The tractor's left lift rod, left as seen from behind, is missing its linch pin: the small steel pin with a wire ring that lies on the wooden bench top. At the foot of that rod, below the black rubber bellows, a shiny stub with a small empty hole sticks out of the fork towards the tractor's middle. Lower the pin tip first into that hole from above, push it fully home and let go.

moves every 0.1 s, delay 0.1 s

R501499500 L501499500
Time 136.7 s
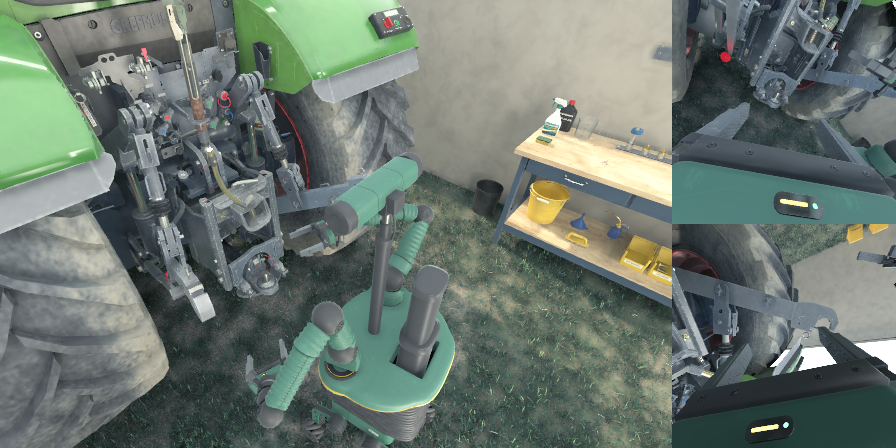C539 R467750524410512457543497410110e604747571 L448787430479530593589468531110e503718412

B498498498
B493492493
B486484487
B478475480
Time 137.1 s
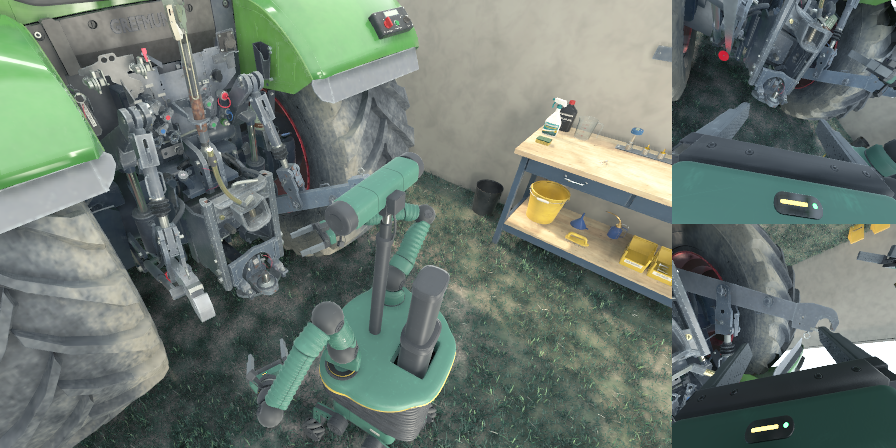C539 R471751526410513459541498409110e611747571 L450787432481530594590467529110e506717414

B472468474
B466462469
B462458464
B458455461
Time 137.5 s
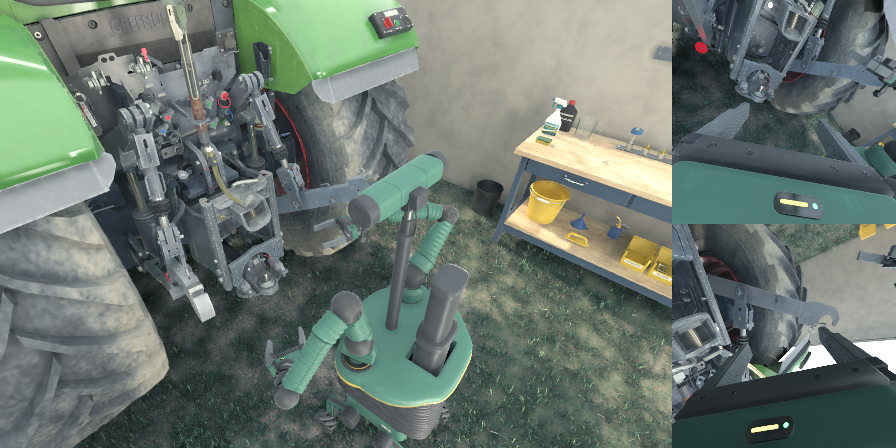C539 R495751538407512466534497406110e632748571 L466787446488530595592468522110e517717422

B456453459
B454451458
B455451458
B456453460
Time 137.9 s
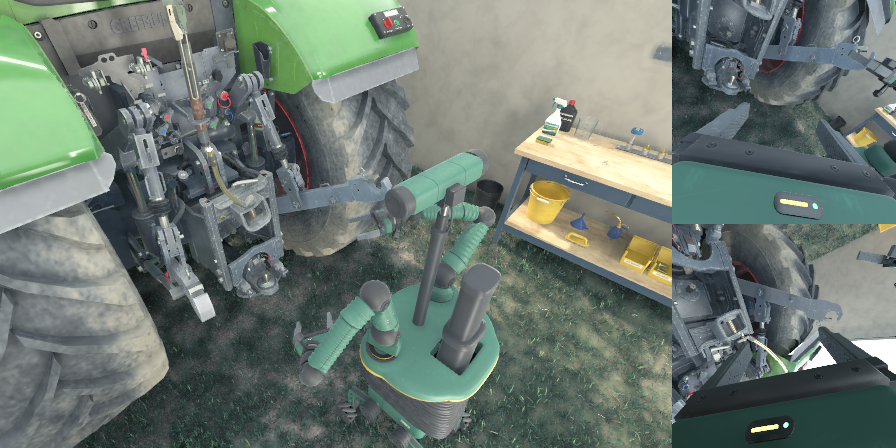C539 R532750551403512478522497402110e671747567 L492787463500530595594468510110e539717433

B459456463
B463460466
B469466470
B475472476
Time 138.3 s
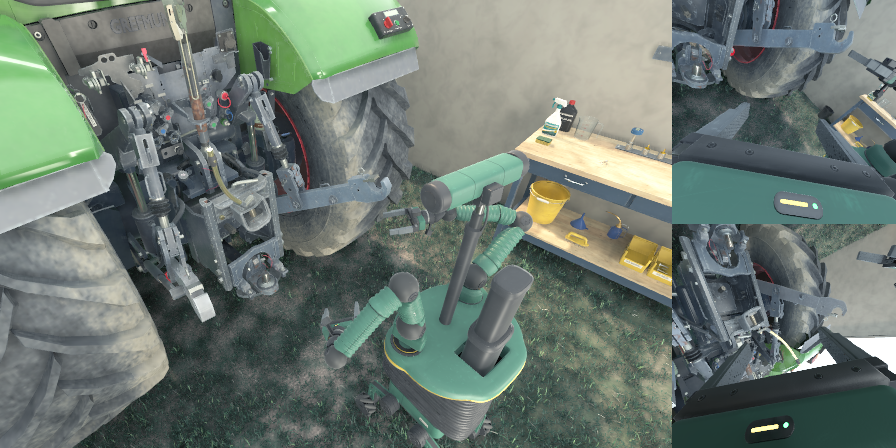C539 R570750560401512490510497401110e713747557 L520786477511530595595468499110e565718442

B481479482
B488487489
B495494495
B501494496
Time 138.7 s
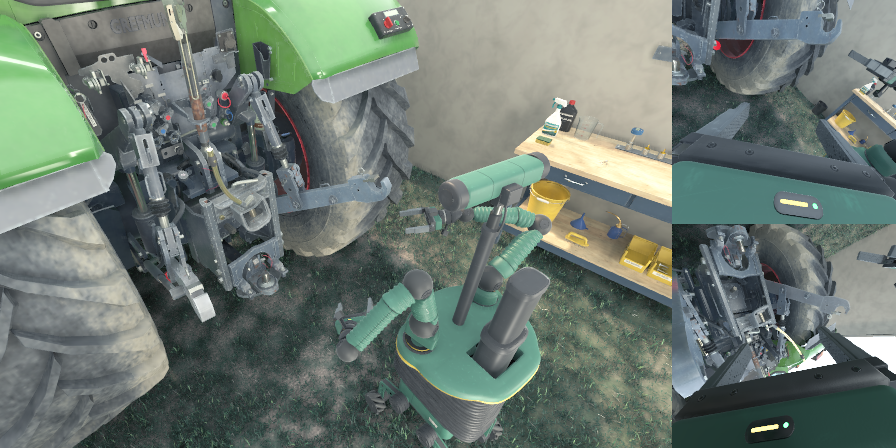C539 R582750561401512494506498400110e724747553 L528786480514530594595468496110e571718443

B504487491
B505476484
B506465477
B508456470
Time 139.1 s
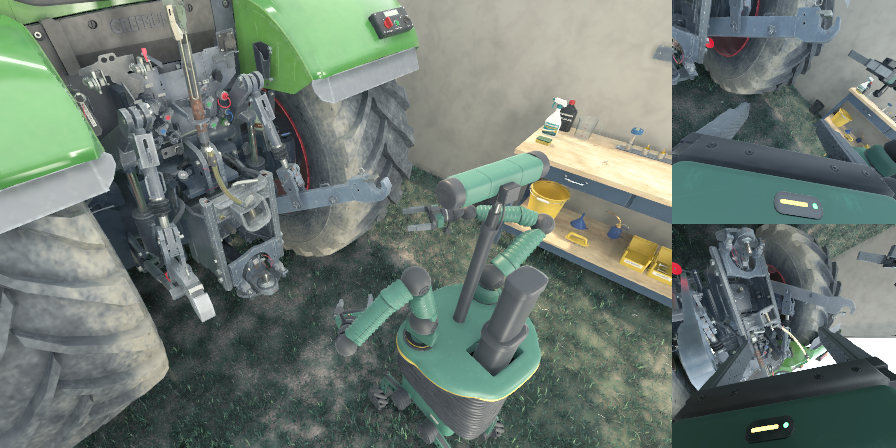C539 R589750569401513498501498400110e735748556 L533787491519529594594467491110e577717454

B509449465
B510444461
B511439458
B511436455
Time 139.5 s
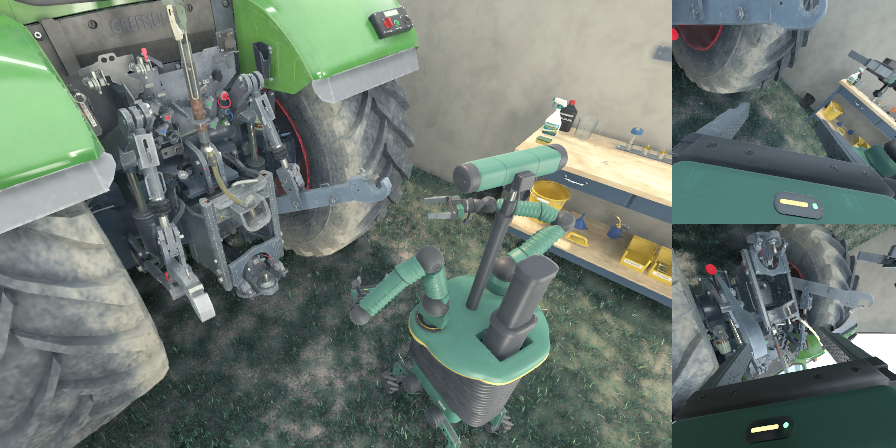C539 R616750590401512508491497400110e754748560 L551787518528530591593468482110e589717472

B511434454
B511433453
B511434454
B511437457
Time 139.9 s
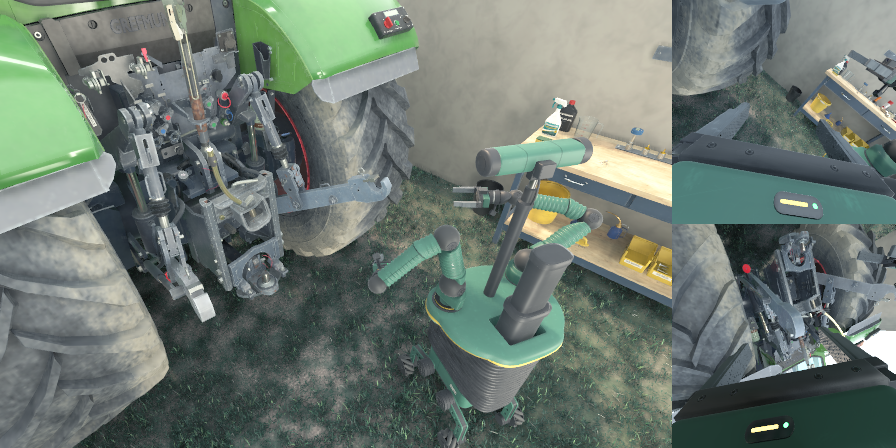C539 R653750612403512522478497403110e785748563 L579787550541530586589468469110e609717499

B510442460
B509448464
L498499498 B508456469
B507464474
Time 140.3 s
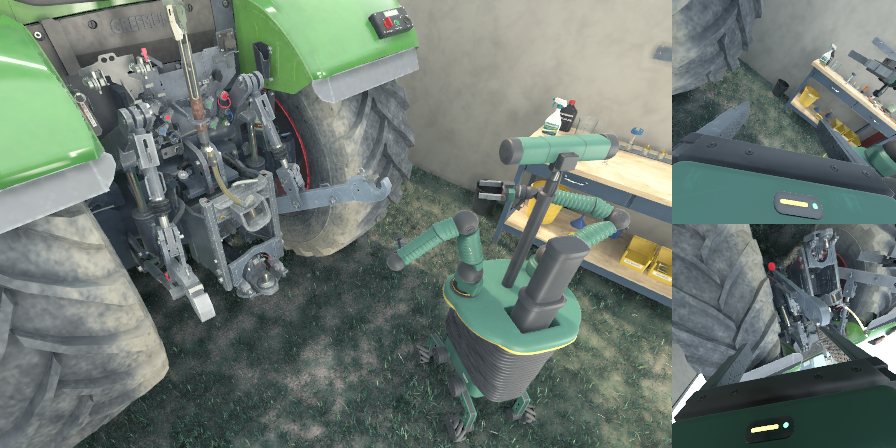C539 R688750627406512533467497406110e814747563 L607786574550530581585468459110e630718520

B505473481
B503482488
B502492494
B504496495
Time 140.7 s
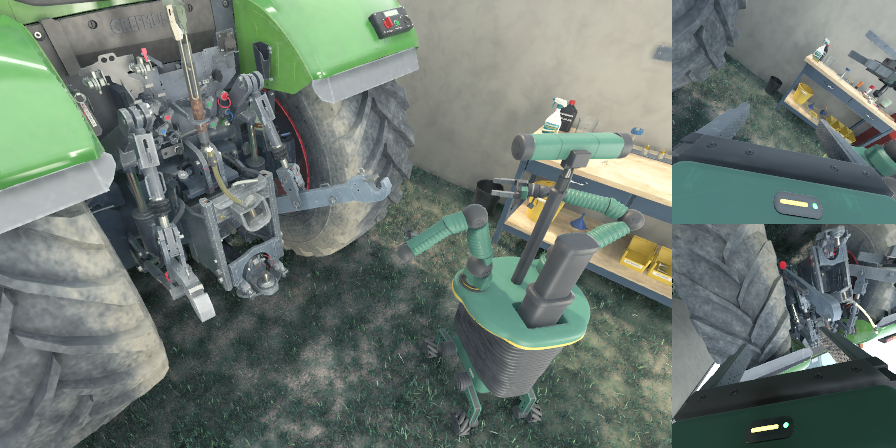C539 R703751632408512538462497408110e827747562 L619786583554530578583468455110e641718530

B509493491
B517485484
B525478477
B531471471
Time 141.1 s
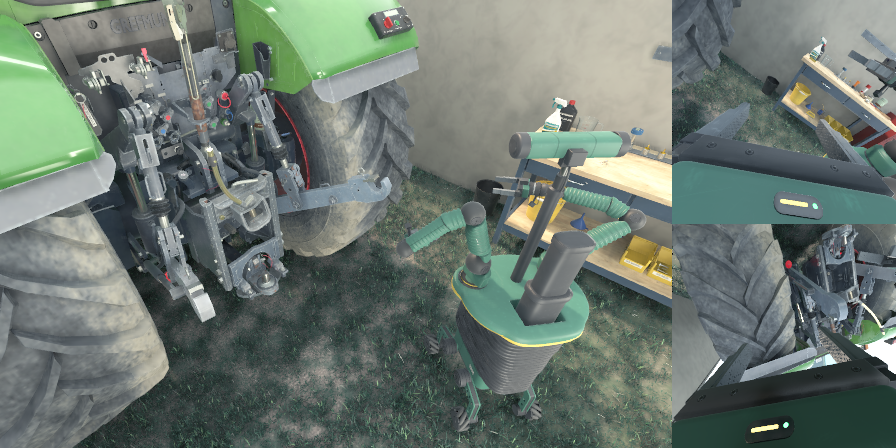C539 R709750639410513542457498410110e834747564 L624787595558529576581467451110e647718541

B536466465
B541462460
B545459456
B547457453
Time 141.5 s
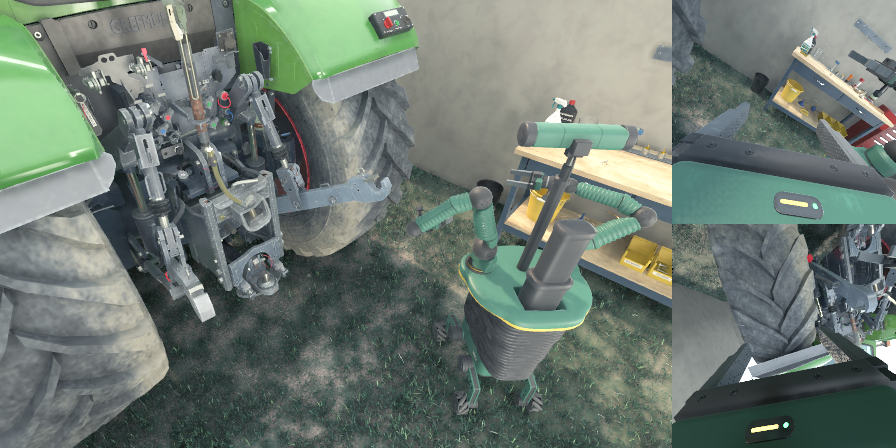C539 R738750660416512552447498415110e851748569 L647787625567530568574468441110e663717569

B549455451
B550454450
B550453451
B548455452
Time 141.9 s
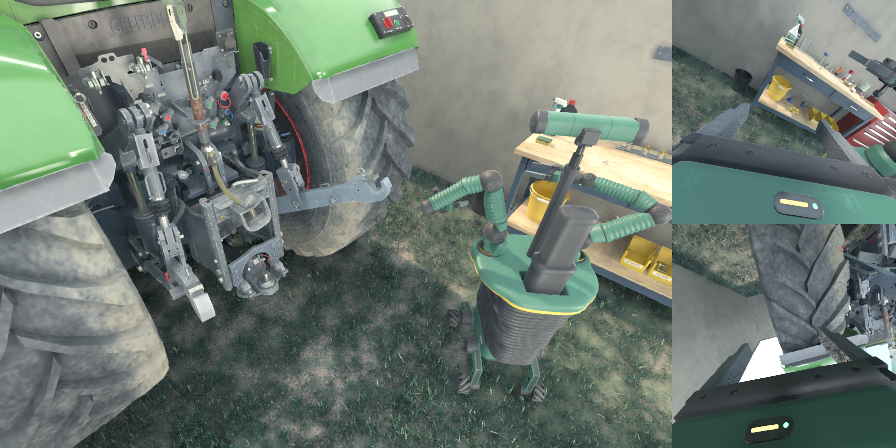C539 R774750680424512564435497424110e872748573 L679787659576530557565468431110e686717601

B546457455
B542461458
B538465463
B532470468
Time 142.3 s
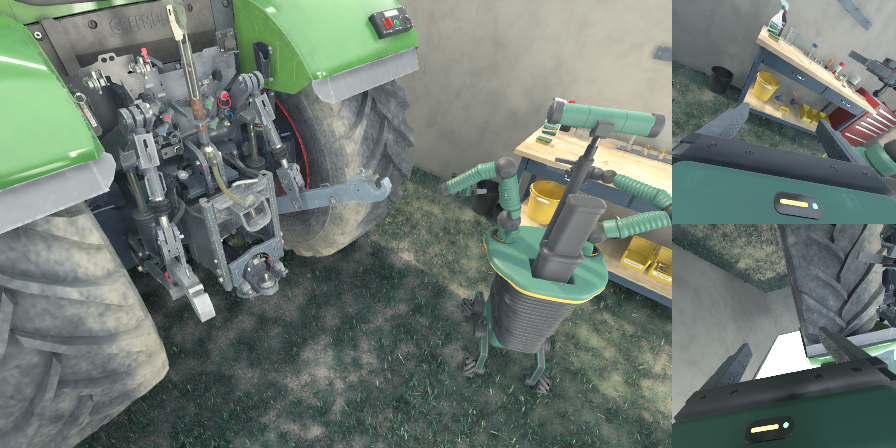C539 R804751691432512573427497432110e887747574 L708787681582530548556468424110e704718620

B527476474
B520483480
B513489487
B506495494
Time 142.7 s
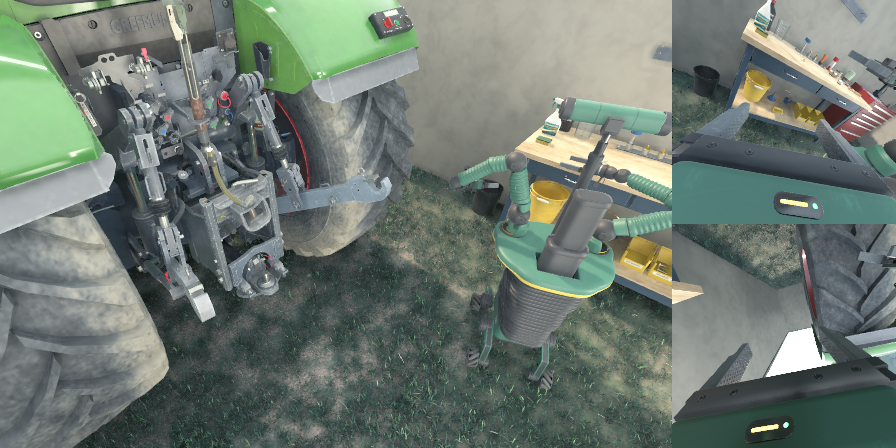C539 R825751697438512577422497438110e900747573 L728786694586530542551468420110e722718636

B506499496
B514501490
B525501482
B536500475
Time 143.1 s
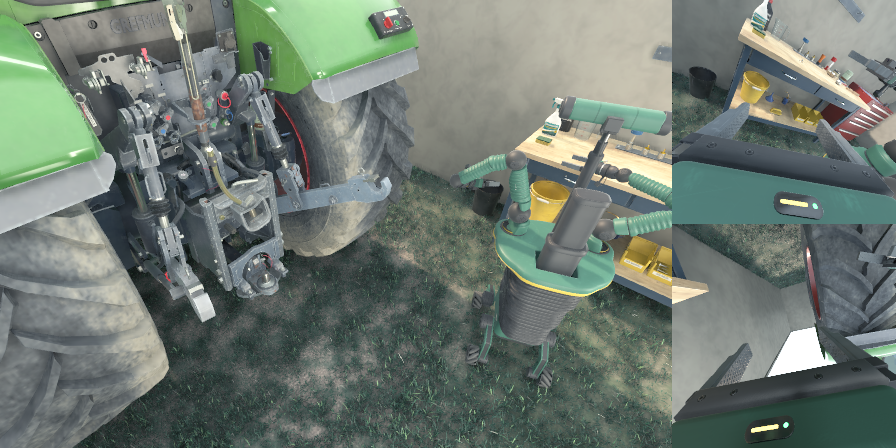C539 R827750698440512579420498440110e900747574 L730786698587529540549468419110e724718640

B546500469
B554500463
B560500458
B564499455
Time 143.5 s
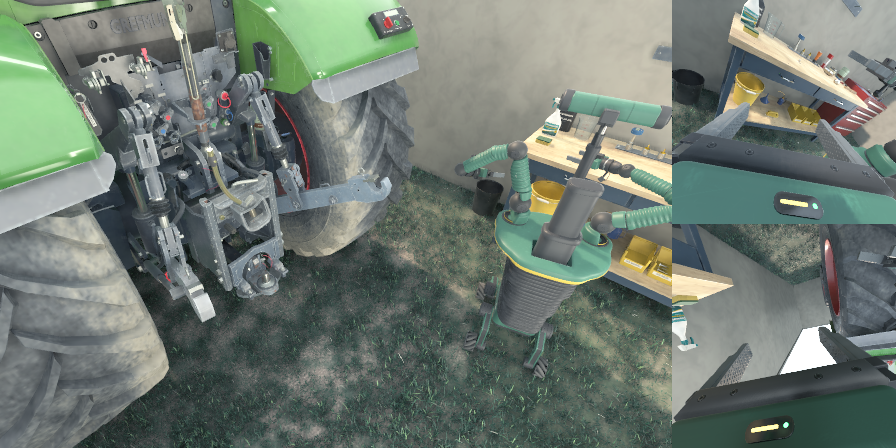C539 R844750714448512585415498448110e904747582 L748786724590530531540468414110e735718663

B566499454
B566499453
B564500454
B561500457
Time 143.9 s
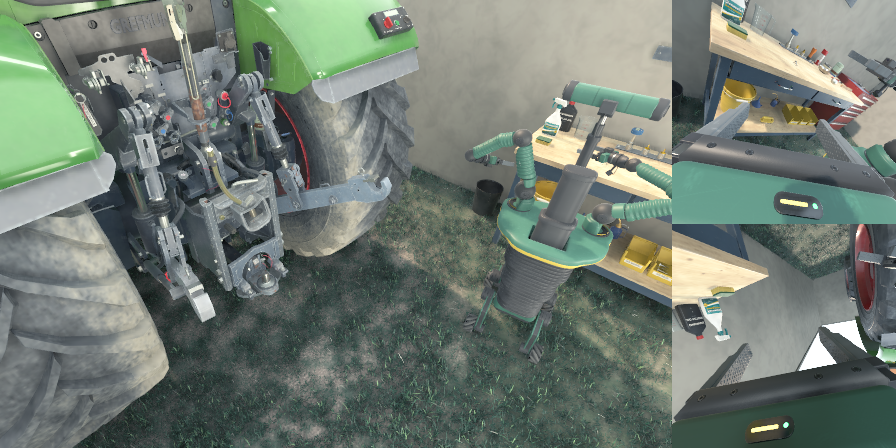C539 R871750732461512591408498461110e911747592 L777787755594530518528468410110e754718697

B556500461
B548500466
B539500472
B529500479
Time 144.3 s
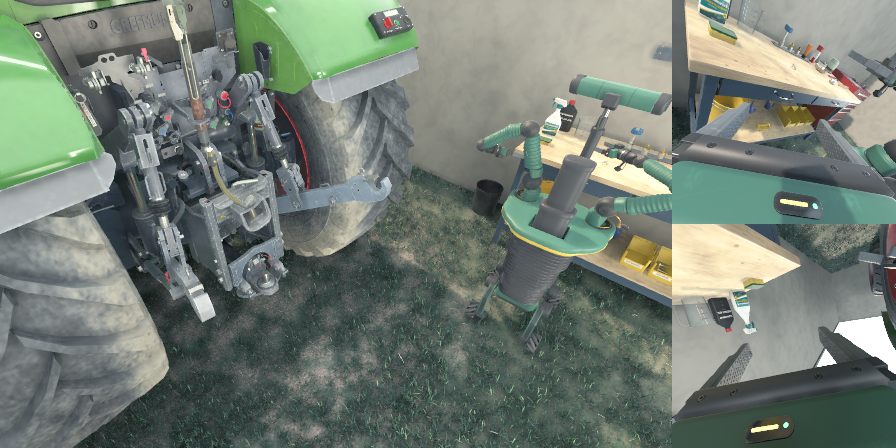C539 R896751745472513595404497472110e920747602 L805787779595530506516467407110e779718727

B518500487
B507500495
hold
hold
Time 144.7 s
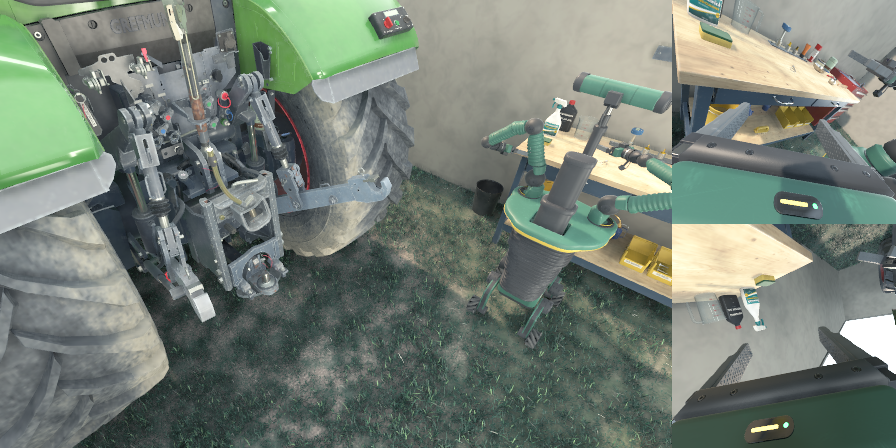C539 R900750746474512596403497474110e921747603 L811787783595530504514468406110e783718731

hold
hold
hold
hold
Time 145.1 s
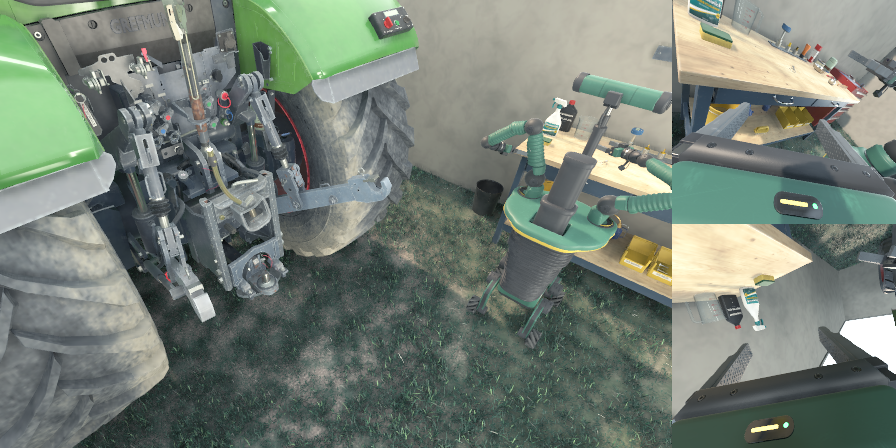C539 R900750746474512596403497474110e921747603 L811787783595530504514468406110e783718731

hold
hold
hold
R502499499501499498500 L505499499
R504499500501498496492 L513499499501499501495
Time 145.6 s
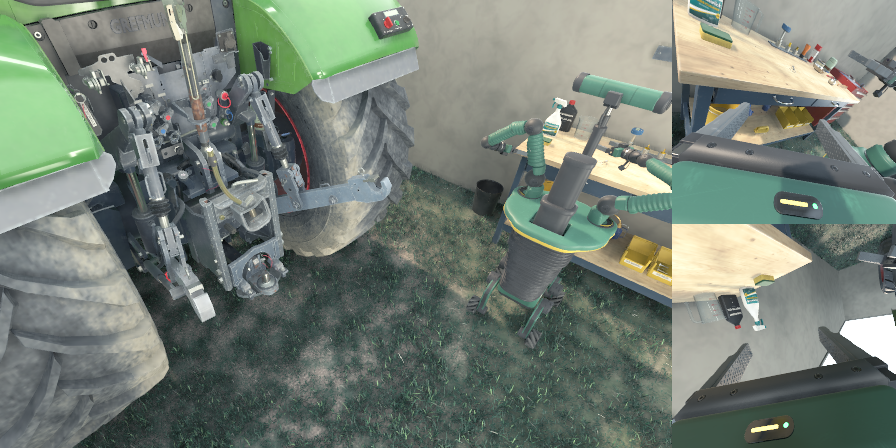C539 R900750746474512596403498474110e921747603 L811787782595530504514468406110e783718731

R509500501502497492500 L525500499501499503500
R513501501503495489490 L535501499502499504490
R517501501503494485500 L545501498502498504500
R519502501504493483492 L552501498503497505494
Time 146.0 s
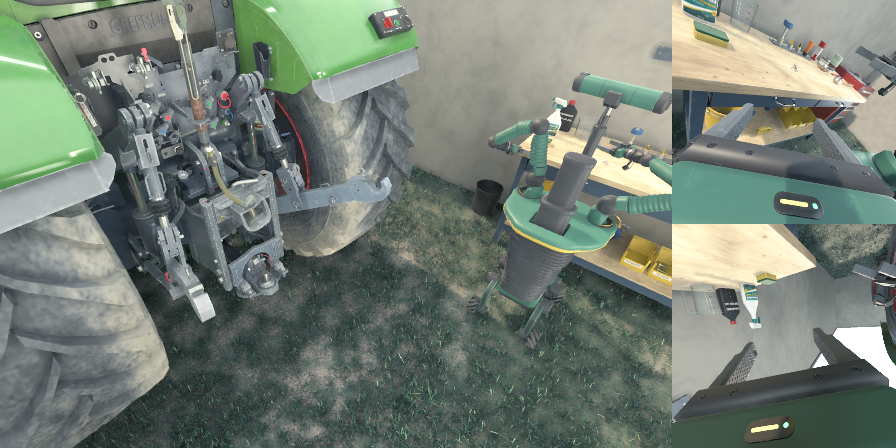C539 R904751747470513594406511468093e925750604 L822787782594534506517470406099e790715728

R520502501504493483500 L554501498503497505500
R519502502504493484500 L550501498503498505500
R511501501502496489500 L531500499
L511499500e504500492
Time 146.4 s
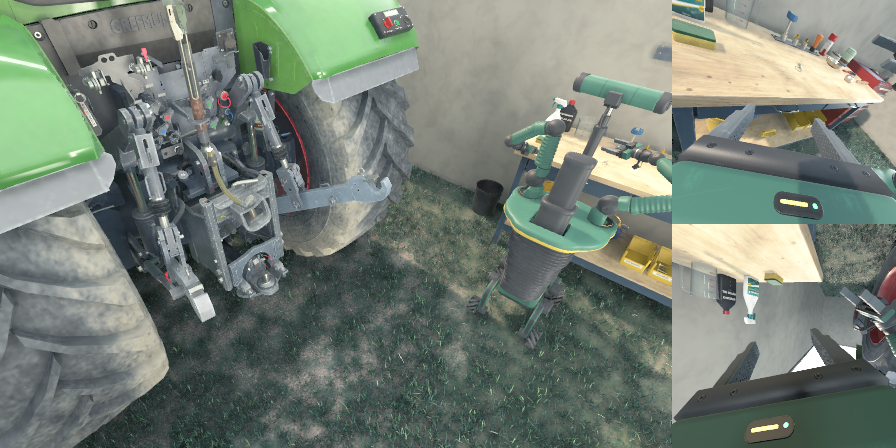C539 R913752748464515592415535461085e932756608 L844788782591540511522475406093e806713719

Le495500496
R497497500500500500500
Le495499497
Le494499497
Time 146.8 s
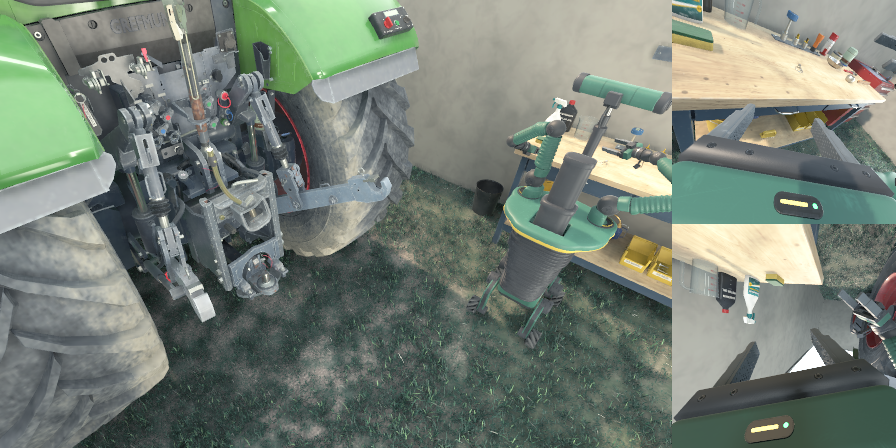C539 R913752748464516592416536460085e932756609 L845788782591540511522475406093e805714717

hold
R502499500501498496491 L511500499501499501495e498499491
R510501501503495489500 L532501499502498503500e504500480
R513502501503495488500 L537501498502498504500e503501478
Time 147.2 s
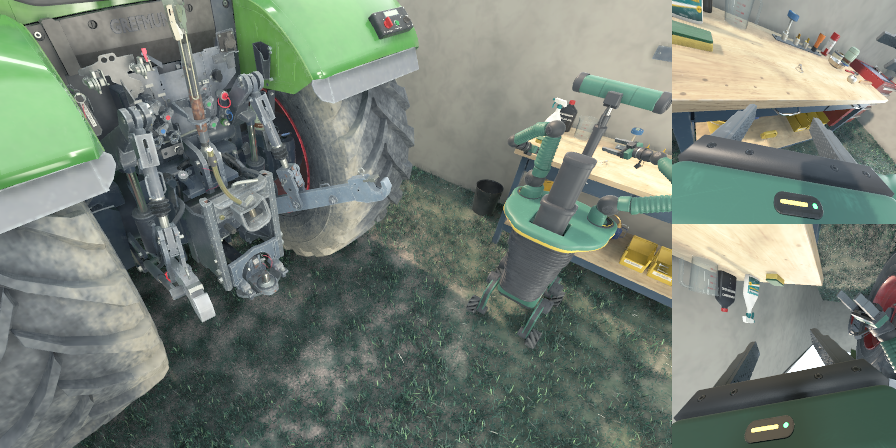C539 R914753748462517591420543458076e935758610 L851789782590541513524477406088e805713713

R509500500 L521499498e499501487
L504498499e496500495
R499498500500500498492 L502499500500499500494e496501497
R506500501502497492500 L522501500501499502500e496501491
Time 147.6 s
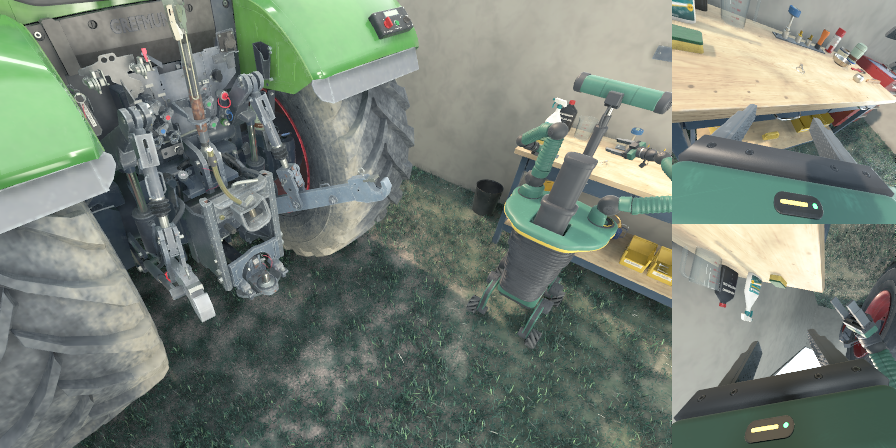C539 R917753748461518590423548457070e936759611 L857789781589543514525478406083e804713709

R514501502503494485492 L543501500502498504495e494502487
R519502502504492483500 L554501499503497505500e495501489
R520502502504492482491 L555501498503497505494
R519502502504493482500 L553501498503497505500
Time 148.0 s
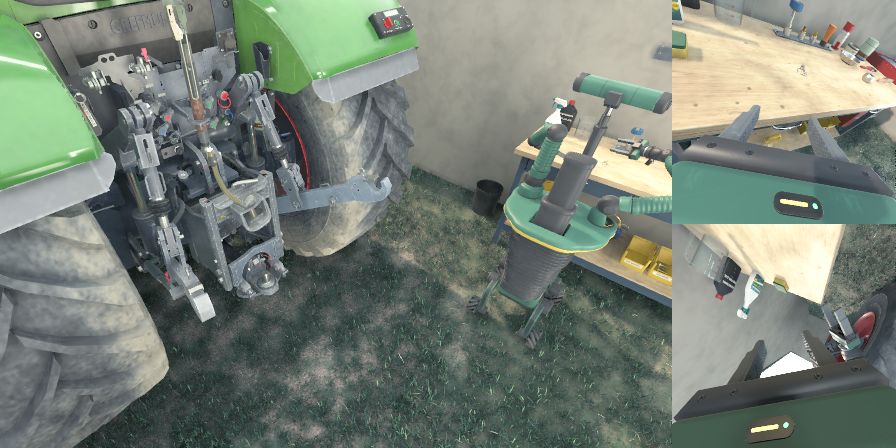C539 R924754749456523587442566453051e941763617 L878790781585549518530483406071e802714706

R518502503504493482492 L553500498503497505495
R518502503504493482500 L553500498503497505500
R518502502504493482491 L553501499503497505494
R518502502504493483500e509508518 L553501499503497504500
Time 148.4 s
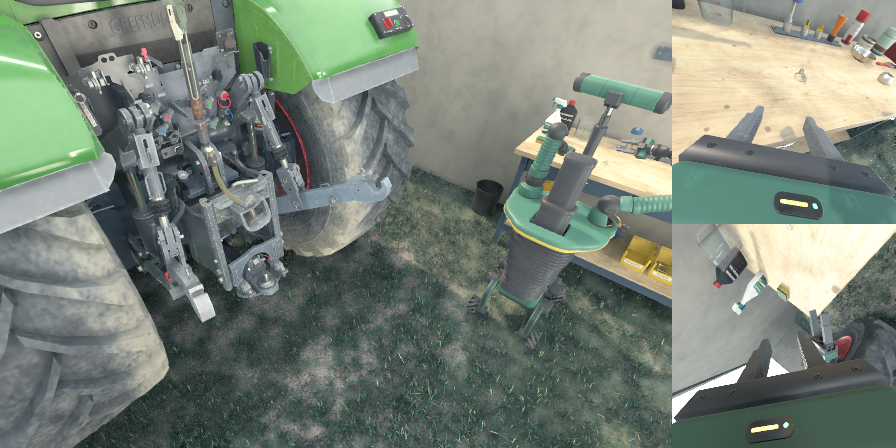C539 R932755750455529584463580453037e944765622 L897791781581554523534489407061e804714709

R518502503504492483492 L553500499503498504495
R518502503504493483500 L550500498503498505500
R516502502504494484494 L547500499503497505496
R513501502503495486500 L540498499503498503500
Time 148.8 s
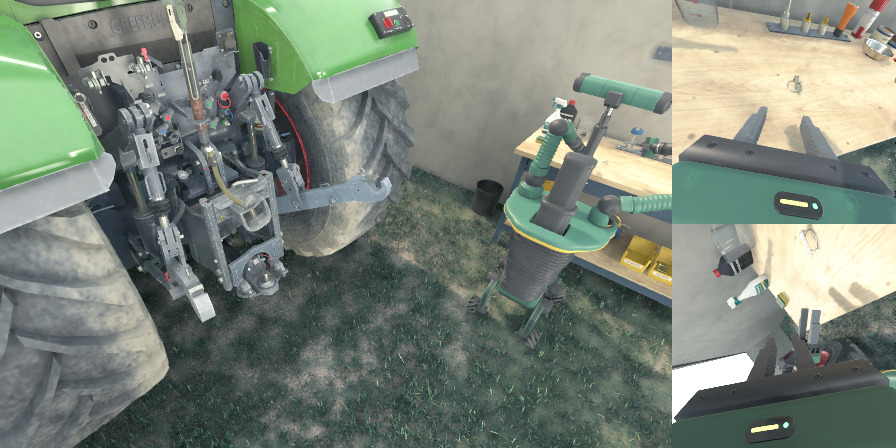C539 R941757751453536581492589456020e948767630 L921793780575560528538496408051e812714724

R511500502502495489500 L534497499502498501500
R509500502502496490500 L528497500502498502500
R507500501502497492500 L522497499
R504499500501498495500 L516497498
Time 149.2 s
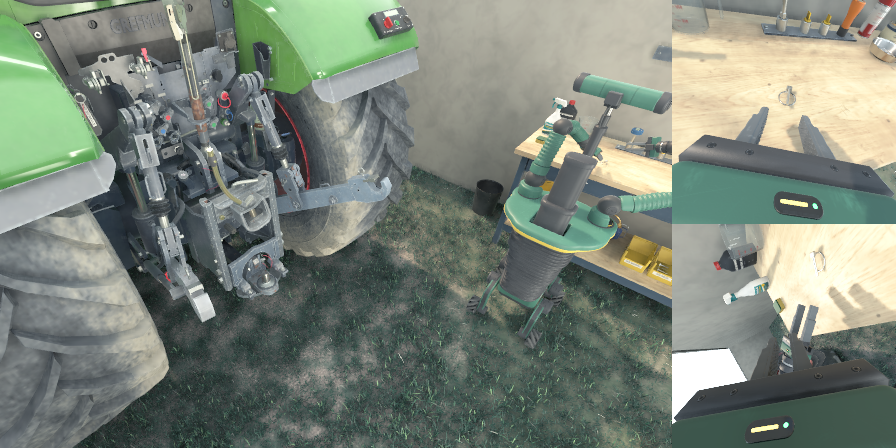C539 R945758752454540579506591458020e948767634 L933793780573561531540499408051e820716727

R501498500500499498497 L507499500501499501500
R499498500500500499500
R498498500
L498498500500500499500
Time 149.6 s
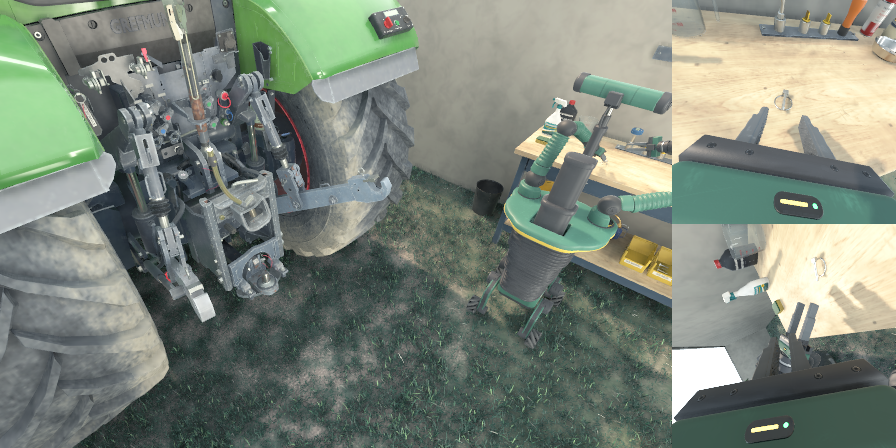C539 R947758752454541579510591459017e948767635 L936793780572562532540500409051e824717725

hold
hold
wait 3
R497498500 L498498500
R497497500 L497497499
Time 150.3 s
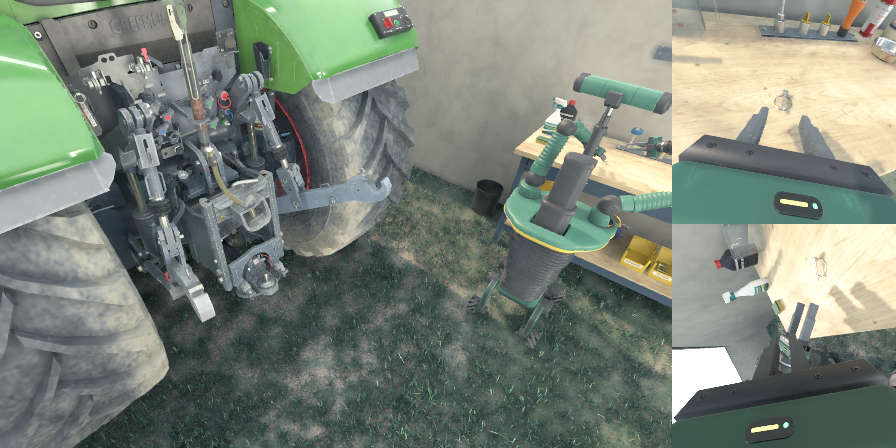C539 R946758752454541579510591459017e948767635 L936793780572561532540500408051e824717725

hold
hold
hold
L502502502500500500495
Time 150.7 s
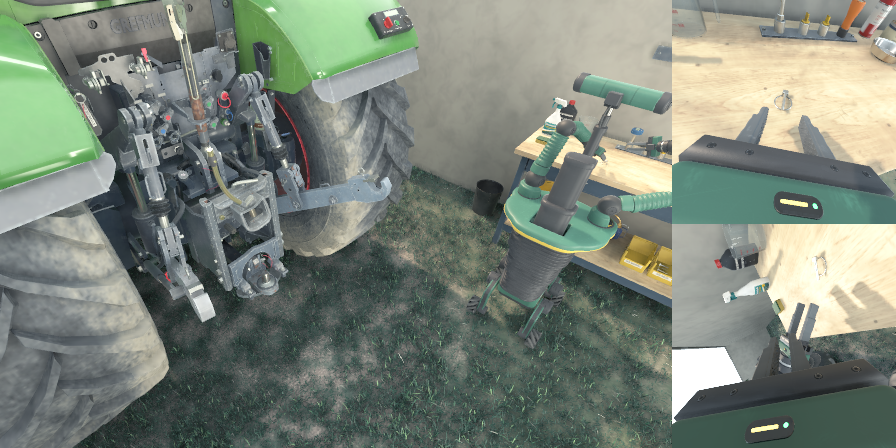C539 R946758752454541579510591459017e948766635 L936792780572561532540500408051e824717725

L507506505500500500486
L514511508
L520515510500500500493
L521517510
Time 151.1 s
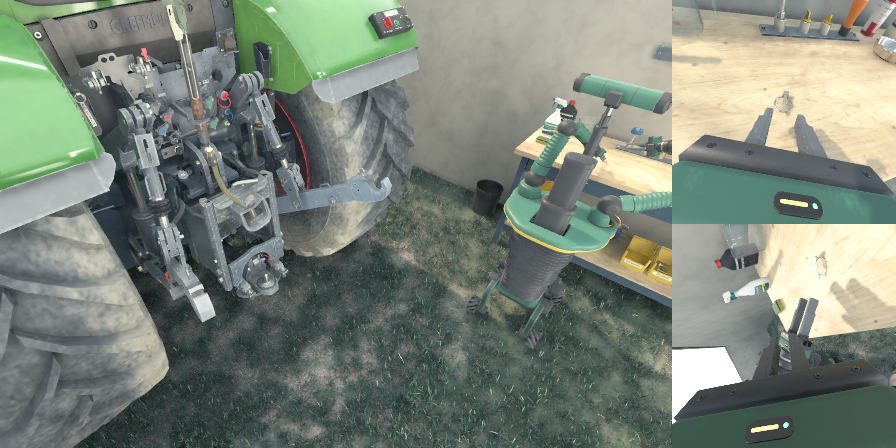C539 R946758752454541579510591459017e948766635 L940796782572562532540500408031e830719729

L520516509
L517513508
L513510506
L508506505
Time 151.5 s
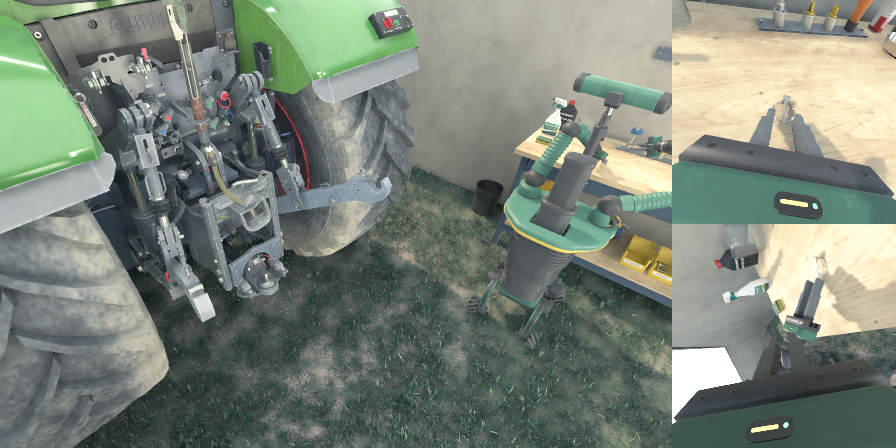C539 R946758752454541579510591459017e948766635 L948803786572562531540500408030e837723733

L505503503
hold
hold
hold
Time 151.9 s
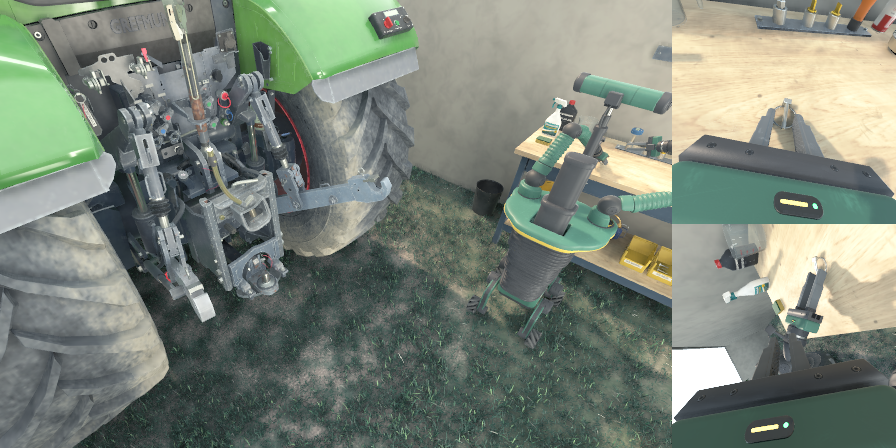C539 R946758752454541579510591459017e948766635 L951805787572562532540500409030e840725735

L498498499500499500470
hold
hold
hold
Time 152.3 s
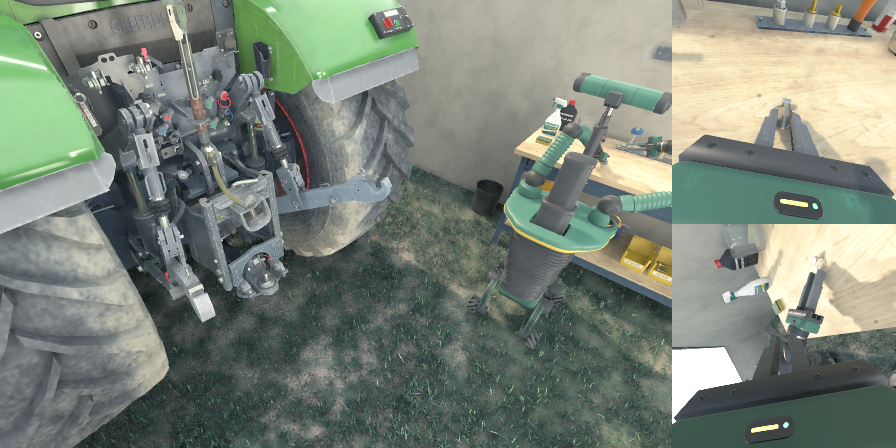C539 R946758752454541579510591459017e948766635 L951805787572562532541500409015e840725734

hold
hold
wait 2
R497499501 L498494500
R496500502 L497488499500501499500
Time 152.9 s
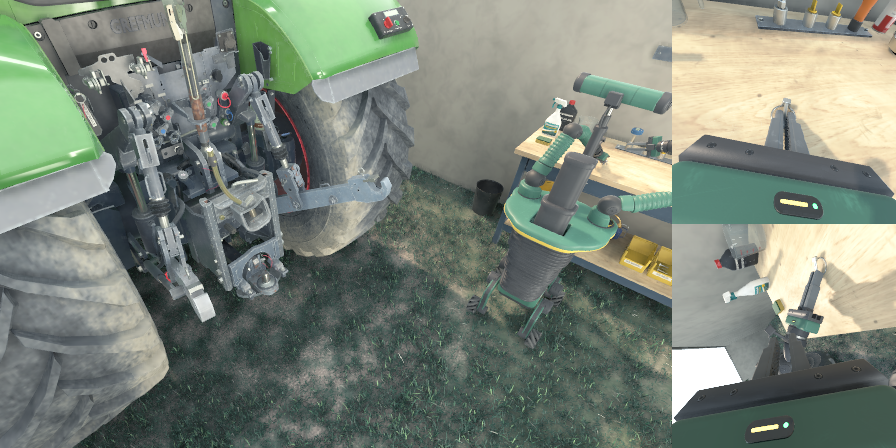C539 R946758752454541579510591459017e948766635 L951805787572562532541500409005e840725734

R495501504 L494477499
R494501506 L492470498500501499500
R493503509 L490466498498504498500
R492504511 L487469498496507497500e475492512
